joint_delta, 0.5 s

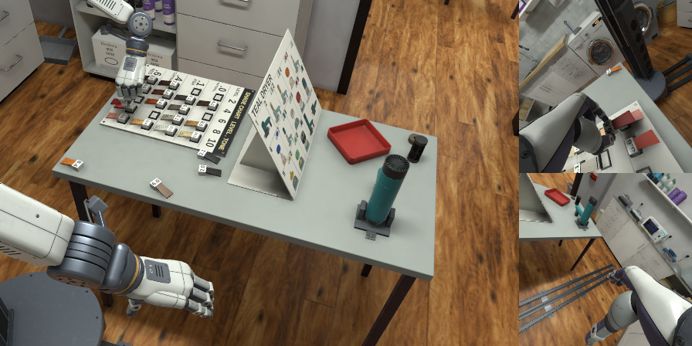R joints -4 141 -35 125 -22 1 152, 418 -450 1087, 0 0 -100, 100 0 0, 96, tips 15 -12 123, 21 106 124, 4 106 125, -13 107 122, -28 104 102. L joints 80 68 -111 90 126 -68 -112, 409 356 879, 0 0 -100, 46 89 0, 11, tips 15 -29 124, 15 -66 125, 6 -45 63, -10 -43 56, -22 -42 51. Torso joints 769. Base. Camera 388 -856 1827, 25 64 -72, 96 -27 9

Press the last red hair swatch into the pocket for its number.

R501500499500500500500500 L447449532284529395333489t501488497i502512497m500500500r500501500l500500500 B500500500
